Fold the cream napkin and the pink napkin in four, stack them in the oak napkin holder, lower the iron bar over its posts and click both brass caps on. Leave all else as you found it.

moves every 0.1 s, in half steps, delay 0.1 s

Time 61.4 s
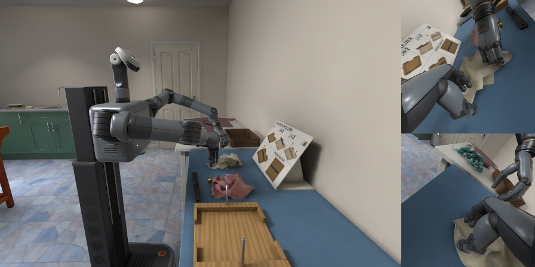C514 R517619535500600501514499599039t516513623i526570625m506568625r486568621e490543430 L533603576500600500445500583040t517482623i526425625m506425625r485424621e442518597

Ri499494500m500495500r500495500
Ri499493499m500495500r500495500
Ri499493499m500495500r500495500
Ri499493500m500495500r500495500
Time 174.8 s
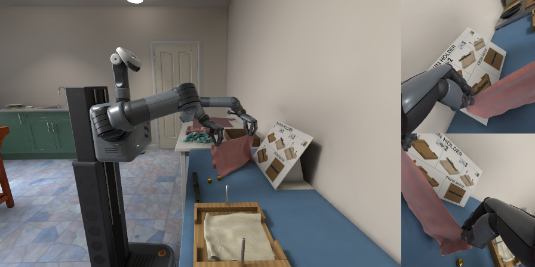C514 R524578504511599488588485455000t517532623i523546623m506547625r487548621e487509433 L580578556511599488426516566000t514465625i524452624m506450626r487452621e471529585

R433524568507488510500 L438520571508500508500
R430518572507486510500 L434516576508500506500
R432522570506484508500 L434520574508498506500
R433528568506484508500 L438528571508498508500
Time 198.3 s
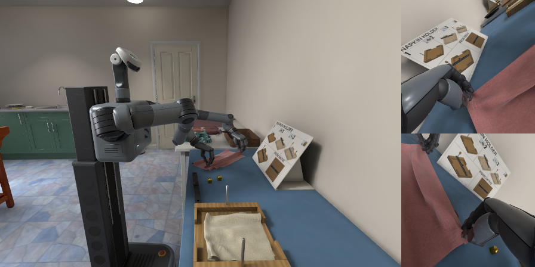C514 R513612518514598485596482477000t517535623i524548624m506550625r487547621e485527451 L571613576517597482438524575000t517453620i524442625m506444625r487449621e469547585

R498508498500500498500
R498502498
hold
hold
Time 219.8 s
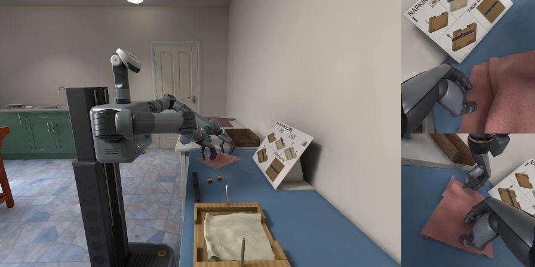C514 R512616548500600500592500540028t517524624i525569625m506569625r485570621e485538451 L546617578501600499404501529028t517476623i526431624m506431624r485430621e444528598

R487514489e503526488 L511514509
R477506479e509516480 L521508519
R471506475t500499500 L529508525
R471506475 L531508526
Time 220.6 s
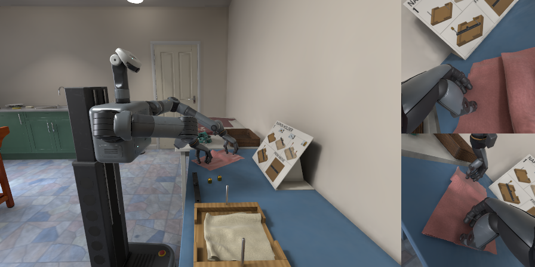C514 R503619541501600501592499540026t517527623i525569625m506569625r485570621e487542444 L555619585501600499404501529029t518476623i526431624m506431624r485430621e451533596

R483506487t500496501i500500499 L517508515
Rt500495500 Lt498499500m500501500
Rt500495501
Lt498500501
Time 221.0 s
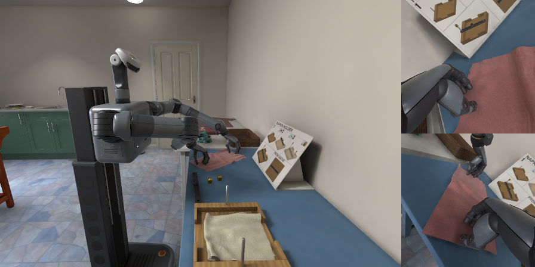C514 R499619538501600501592499540026t517526623i525569624m506569625r485570621e488542442 L559619587501600499404501529028t517475623i526431624m506431624r485430621e454535595

Rt500495501i500500501
Rt500501500m500499500r500495500
Rt500506499i500497500m500497500r501494500
Rt500508499i500496499 Lt499501500m500499500
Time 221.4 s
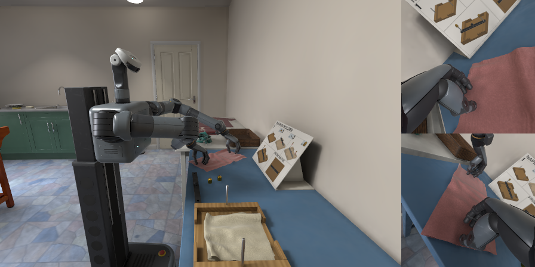C514 R499619538501600500592499540027t517525623i526569625m506569625r486567621e488541442 L559618587501600499404501529027t516475624i526431624m506432624r485430621e454535595

Rt500505499i500497499r500497500
Rm500499500r500498500
Rm500499500r500498500
Rt500499501 Lt499502500
R502502500t500498501i500501501 L500504502
R500482500 L500486502
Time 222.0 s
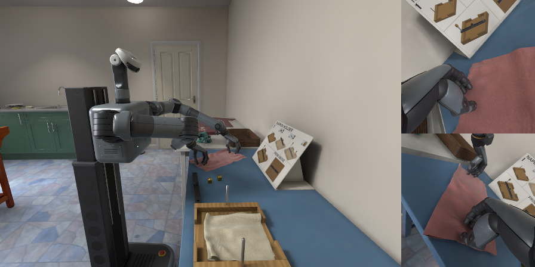C514 R499619538501600500592499540019t517530622i525566624m506566624r486562621e488542442 L559618587501600499404501529027t517475624i526431624m506431624r485430621e454535595

R502462498500502500500m500499500r500499500e504474500 L500466500t500502500
R510464495500510496500t500496500i500502500m500502500r499507500 L503462488500506498500t501500500
R520478491500520496500t500496500m500503500 L505476474500510496500
R543492484502526494500i500502500 L509492447498514494500
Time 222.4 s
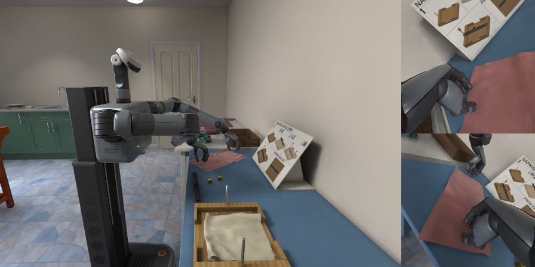C514 R500614538501600500592499538021t517529623i525567625m506565624r486562621e488538441 L559614588501600499404501529029t516477624i526431624m506431624r485430621e453533596

R567500479502530494500m500502500 L514500427498514494500
R579502472502530494500e502502496 L518502415498514494500
R579500470502526494500e502500498 L519500411496514494500
R579498470500526494500e500502496 L517498411496514494500
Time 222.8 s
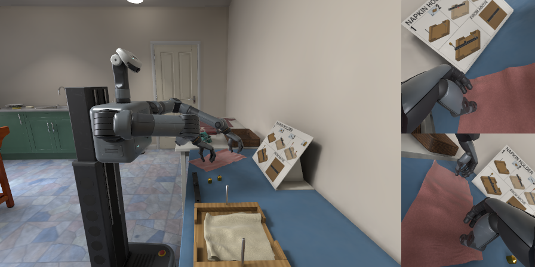C514 R512613533505600500598495517027t517525623i525569625m506569624r485569621e488539441 L562613573506600498409506540029t517476624i526431624m506431624r485430621e455534595

R575500470500528494500e500508504 L518500417498514494500
R557502475502528494500e498508506 L513502433498514494500e522514491
R537502482502524494500 L510502455498512496500
R519512489500514496500 L507508478
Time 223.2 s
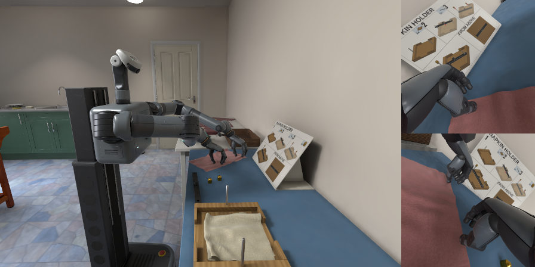C514 R528613527510600499599490497027t517525623i525569625m506569625r485569621e488540441 L565613556509599495414510549029t517476624i526431624m506431624r485430621e459538593

R506526494 L501526488
R504530496500500498500 L502532496
R502530498 L500532500
R492518508 L492520508
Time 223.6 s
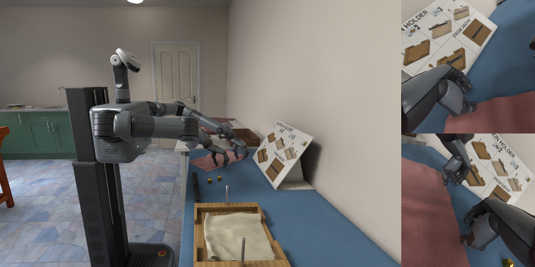C514 R531617525512599498599488490027t517525623i525569625m506569625r485569621e488543442 L566617552510599494415511551029t517476624i526431624m506431624r485430621e462540591

R483508517 L485510519t500499500
R481508525t501498501 L481510527500500500500
R481506527t501496501 L479508529t500503500
R479506527t501494502 L479508527t499505501
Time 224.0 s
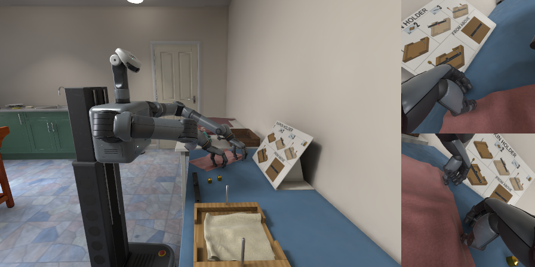C514 R528618527512599499599488490024t516528622i525569625m506569625r485569621e486544445 L564618555510599494415512551024t518471623i526431624m506431624r485430621e460540592

R481506523t501493502 L481508525t499507501
R487506515 L487508517t499508501
Rt502492501 L494508508t498509501
R498508504
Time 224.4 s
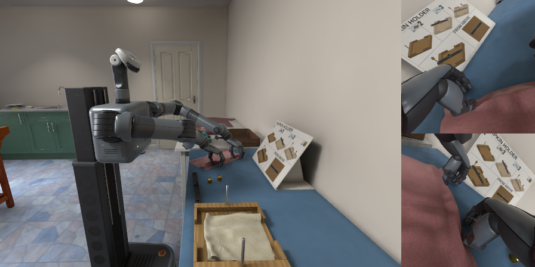C514 R525618532512599499599488490025t516527623i525569625m506569625r485569621e485545448 L561618559511599494415512551024t518472623i526431624m506431624r485430621e457538594

Rt502492501 Lt498509501
hold
Rt501493501 Lt499508502
Lt499508502
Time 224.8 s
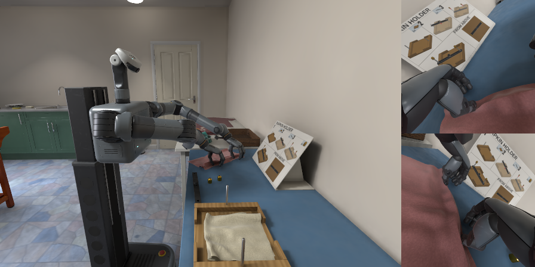C514 R525618532512599499599488490027t517525623i525569625m506569625r485569621e485545448 L561618559510599494415512551027t517475623i526431624m506431624r485430621e457538594

hold
Rt500493501
R498502500 L498504504t499512501i500496500m500496500r500497500
R500478498e506480494 L500480500t499519500i501491500m500491500r499491500
R504454496500498500500e511466487 L502456498t499525498i501486500m500486500r499486500
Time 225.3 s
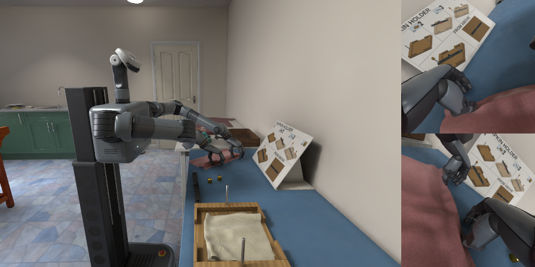C514 R525618532512599499599488491029t518523624i525569625m506569625r485569621e485545448 L561618559510599494415512551030t517477624i526430624m506430624r485430621e457538594

R508452496500488500500t499502500 L502450496500502500500t500518498i502484500m500483500r499484500
R510466495498478502500t499505500 L496464494502502504500t501511499i502483500m500483500r499484500
R514482499498470504500t500505499 L490482499504502506500t501504500m500488500r499488500
R518496503498466504500t500504499 L482496503504502508500t501501501
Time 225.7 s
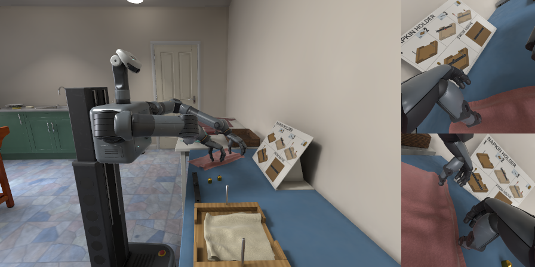C514 R526610531511599499599489499031t517521624i525569625m506569625r485569621e487539444 L561610559509599495415510552073t516501623i527412625m506411625r484412621e455535595

R520502507498464504500 L470502508504502508500
R522500507498464504500 L460500510504502506500t500499500
R526500507500464504500e505488480 L451500513504502506500t500499500
R529502511500462504500e503490488 L441498515504502508500
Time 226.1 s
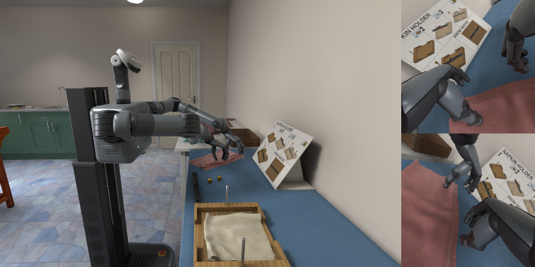C514 R531609532508600500597492525028t517525623i525569625m506569625r485569621e489538439 L555609560504600498416504554080t517502624i528406625m506405625r483405621e452532596

R533502514498464504500e500498496 L431500520504502508500
R533504516498464504500 L425502522504502508500
R531504518498466504500 L421500524504502506500
R531504516500470504500 L419498526502502506500
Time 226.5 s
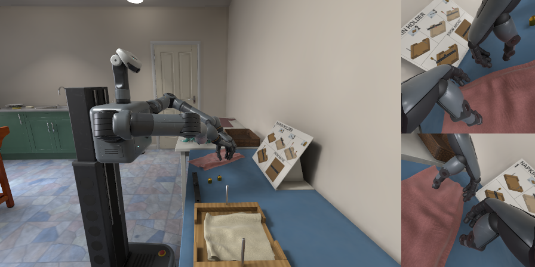C514 R537610535504600500586496550027t517525623i525569625m506569625r485569621e489537438 L541609564499600501416499555080t517501624i528406625m506405625r483405621e443525598

R531504518500472504500 L419500526502502506500
R531504518500474502500 L421500526502502508500
R527504517498478502500 L431500524502500506500
R519502513500484500500 L447500519502500504500
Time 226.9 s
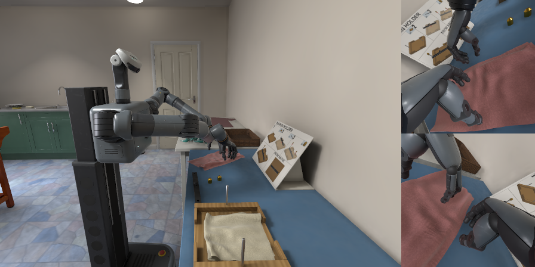C514 R544611539501600501574499567027t517525623i525569625m506569625r485569621e488539443 L523609570495600504417494556080t517501624i528406625m506405625r483405621e431515598

R510502507500492500500 L472500509
L492500502
hold
hold
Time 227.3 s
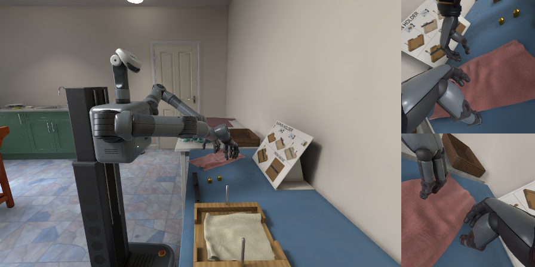C514 R547611541500600500569500573027t517525623i525569625m506569625r485569621e486541447 L516609573494600505417492556080t517501624i528406625m506405625r483405621e427510597

hold
hold
R498498500
hold
hold
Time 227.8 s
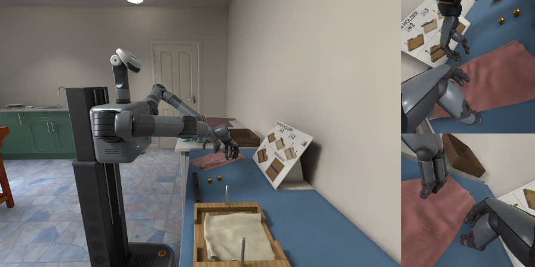C514 R546611541500600500569500573027t517525623i525569625m506569625r485569621e486541447 L516609573494600504417492556080t517501624i528406625m506405625r483405621e427510597

R498500498
R500500496 L502500498 B500500502
R504500492 L504500494500502500500 B500500505
R505500490500502500500 L506500492 B500500510
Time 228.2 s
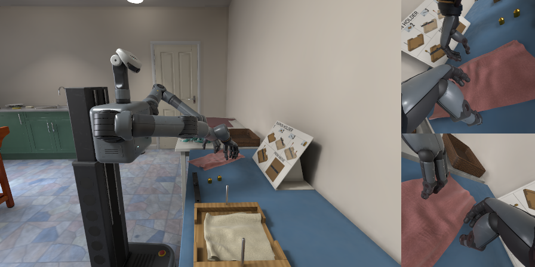C514 R546611541500600500569500573027t517525623i525569625m506569625r485569621e486541446 L516609573494600504417492556080t517501624i528406625m506405625r483405621e427511597

R505500488 L508500492500502500500 B500500515
R505500486500502500500 L510500490500504500500 B500500519
R507500482500504500500 L512500484500504500500 B500500521
R512500476500506500500e508488482 L516500480500504500500 B500500520
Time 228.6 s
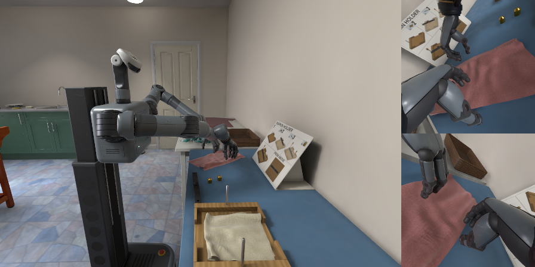C514 R545611544500600500567499574027t517525623i525569625m506569625r485569621e488540448 L514609575493600504416492554080t517501624i528406625m506405625r483405621e424512598

R514500470500506500500 L520500476500506500500 B500500517
R517498466500506500500 L524498474500508500500 B500500514
R515500468500506500500 L523498475500506500500 B500500510
R513500473500506500500 L519500479500504500500 B500500505
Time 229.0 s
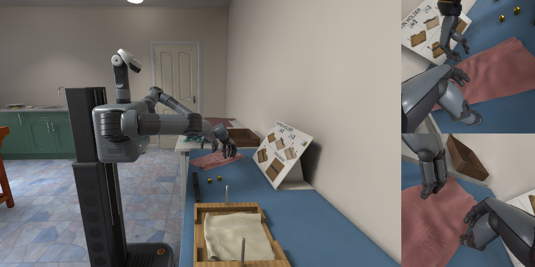C514 R544611546501600500566499575027t517525623i525569625m506569625r485569621e492539448 L513609577493600504416492553080t517501624i528406625m506405625r483405621e420515600

R509500476500504500500 L513500481500504500500
R507500482 L511498485500504500500
R507500486500502500500 L509500488
L506500494
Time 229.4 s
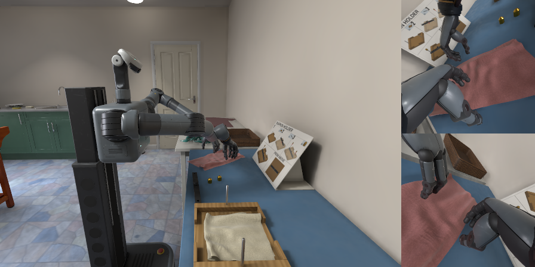C514 R546611542501600500568499574027t517525623i525569625m506569625r485569621e494538444 L515609574493600504417492555080t517501624i528406625m506405625r483405621e422518601

R500500498
hold
hold
R494502506500508500500
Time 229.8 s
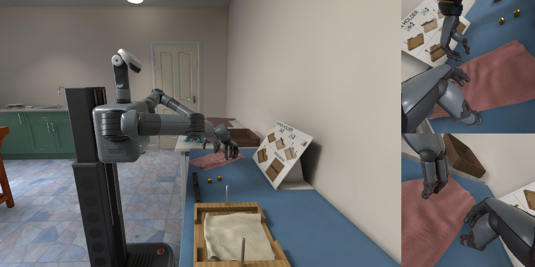C514 R546611541501600500568499573027t517525623i525569625m506569625r485569621e494538443 L516609573493600504417492555080t517501624i528406625m506405625r483405621e423518601

R489504513500518500500
R487512515500524500500
R489518511500526500500
R494522506500518500500
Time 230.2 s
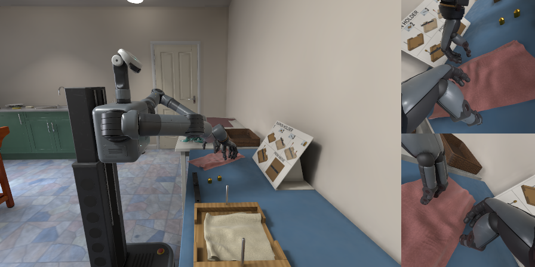C514 R544613544501600500578499563027t517525623i525569625m506569625r485569621e493539446 L516609573493600504417492556080t517501624i528406625m506405625r483405621e423518601

R498524502500508500500
R500528500
R498528500
R500516500
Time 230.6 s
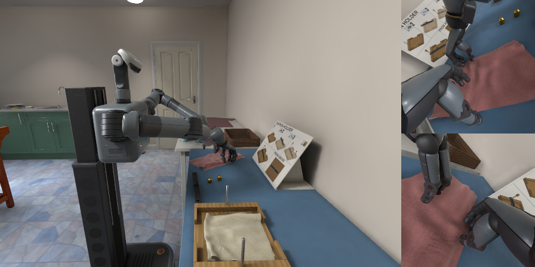C514 R544619544500600500581500558027t517525623i525569625m506569625r485569621e492543448 L516609573493600504417492556080t517501624i528406625m506405625r483405621e423518601

R498510498500500500500
hold
R500510500t500500501
Ri500501500
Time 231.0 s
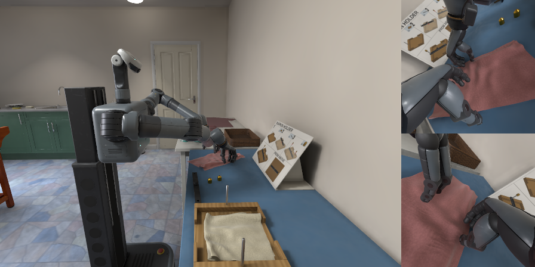C514 R544619544501600501581499558027t517525623i525569625m506569624r485569621e491544449 L516609573493600504417492556080t517501624i528406625m506405625r483405621e423518601

Rt500501501i500497500m500497500r500496500
Rt500505500i499495500m500495500r501494500
Rt500506500
Ri499494500m500495500r501494500
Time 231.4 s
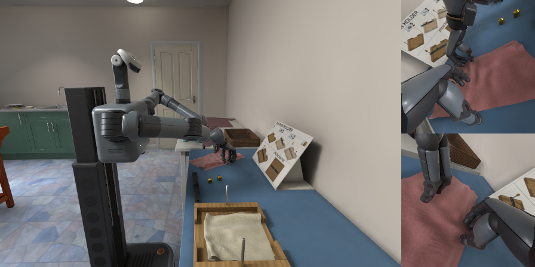C514 R543619544501600500581499558023t516526624i525565625m506566625r486565621e491544449 L516609573493600504417492556080t517501624i528406625m506405625r483405621e423518601

Rt501506500i499494500m500495500r501494500
Rt501507500i499494500m500495500r501494500
Rt501507500i499494500m500495500r501494499
Rt501508499i499494500m500495500r501494499
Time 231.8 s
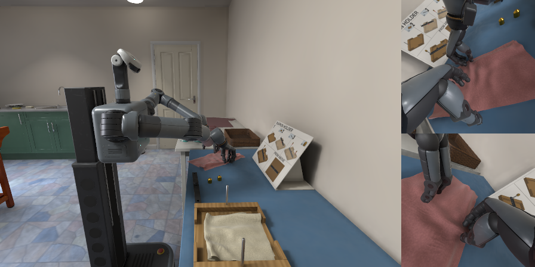C514 R543619544500600500581499558013t516530624i525559625m506560625r486558621e491544449 L516609573493600504417492556080t517501624i528406625m506405625r483405621e423518601

Rt501509499i499494500m500495500r501494500
Rt501508499i499493499m500495500
Rt501502500i499493499m500495500r500495500
Rm500495500r500496500
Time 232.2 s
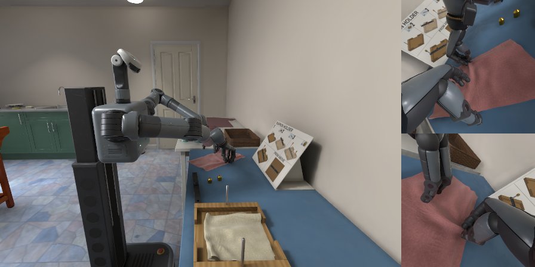C514 R543619544501600500581499558002t516535624i524553625m506554625r487551621e491544449 L516609573493600504417492556080t517501624i528406625m506405625r483405621e423518601

Rm500495499
Rt501510497i500495498m500498499
Rt502523492i499489495m500496497
Rt504533486i499483492m500494496
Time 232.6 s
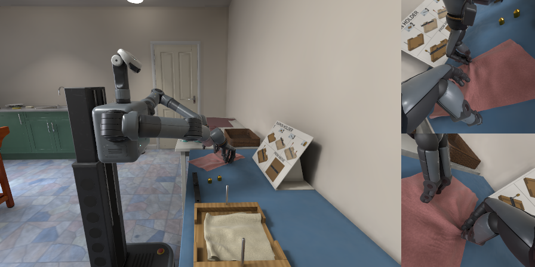C514 R544619544501600501581499558000t516536624i523547624m506549624r487548621e491544449 L516609573493600504417492555080t517501624i528406625m506405625r483405621e423518601

Rt505533484i499485492m500493496
Rm500493496
Rt508528486i499484492
R500508498
Rm500492496
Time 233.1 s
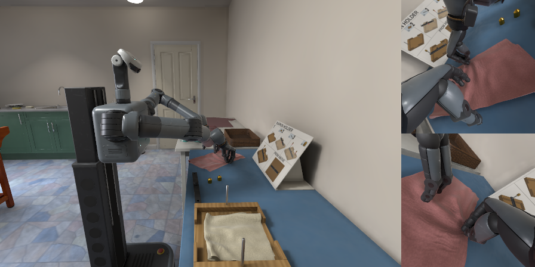C514 R544619544501600501581499558000t514543622i523547624m506550624r487548621e491544449 L516609573493600504417492556080t517501624i528406625m506405625r483405621e423518601

hold
R500504500
R500492500
R498484502498500502500
R489484511
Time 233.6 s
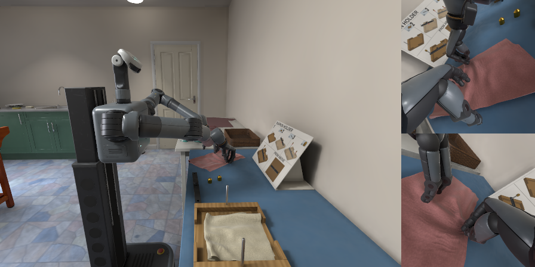C514 R544618544501600500581499558000t514543622i523546624m506550624r487548621e491544449 L516609573493600504417492556080t517501624i528406625m506405625r483405621e423518601

R483490519e493490514
R481496523e491494518
R483500523e489498515
R481502521
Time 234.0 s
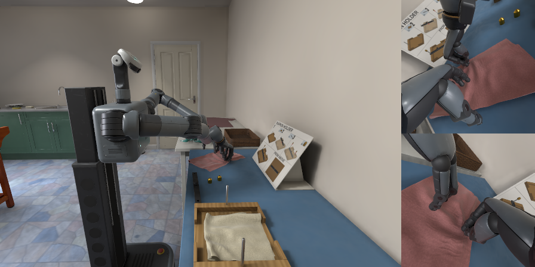C514 R540616548500600500581500558000t514543622i523546624m506550624r487548621e490542451 L516609573493600504417492556080t517501624i528406625m506405625r483405621e423518601

R485500517
R492498510
hold
hold
